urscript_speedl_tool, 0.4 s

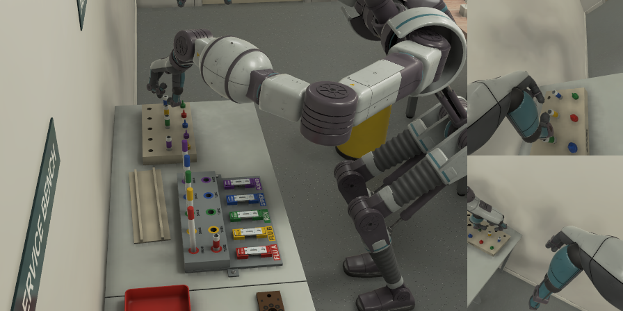R -81 731 1902, 0 100 0, -99 0 -11, 119, tips 21 -14 152, 30 130 154, 6 130 155. L -189 930 1628, -15 99 -7, 68 5 -73, 15, tips 24 -33 133, 26 -83 135, 9 -54 92. Camera 1014, 1 57 82, 100 -1 0

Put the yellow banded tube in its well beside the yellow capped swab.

speedl(in_tool([0.000, 0.000, 0.000, 0.00, 0.00, 0.00]), a=5) # right
rq_move(0) # right
set_thumb([0.000, 0.000, 0.000]) # right
set_index([0.000, 0.000, 0.000]) # right
set_middle([0.000, 0.000, 0.000]) # right
speedl(in_tool([0.013, 0.004, 0.073, 0.00, 0.00, 0.00]), a=5) # left
rq_move(241) # left
set_thumb([0.000, -0.006, 0.000]) # left
set_index([0.004, 0.014, 0.000]) # left
set_middle([0.000, 0.000, 0.000]) # left
